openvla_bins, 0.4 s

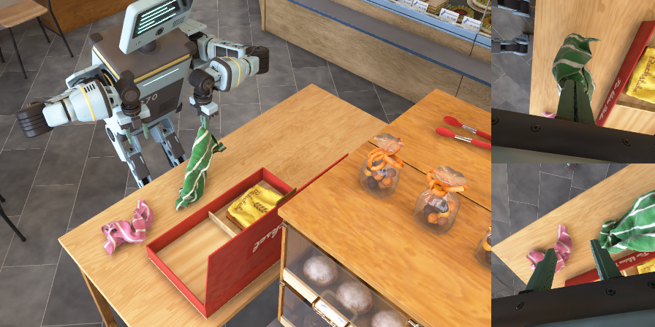R -393 -96 1758, 2 72 70, 89 -33 32, 50. L -154 -144 1847, 1 72 69, 68 50 -53, 2. Base. Camera 1433, -2 -72 -69

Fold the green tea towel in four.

128 128 128 128 128 128 115 127 103 102 128 128 128 3 128 128 128
